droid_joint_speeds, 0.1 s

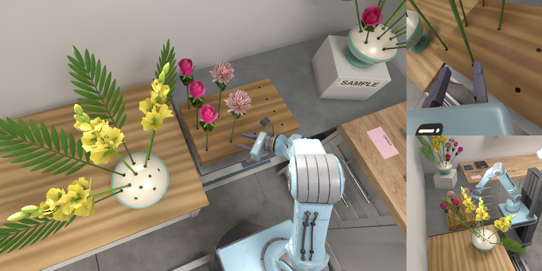R joints -12 29 -42 133 -51 -87 -119, 522 -18 952, 66 59 -46, 64 -77 -7, 41. Torso joints 451. Base. Camera 269 315 1793, 34 -20 -92, -36 -93 7

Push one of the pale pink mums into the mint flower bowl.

[0.09, 0.07, 0.04, -0.03, 0.08, -0.02, 0.05, 0.43, 0.000, 0.000, 0.000, 0.00]
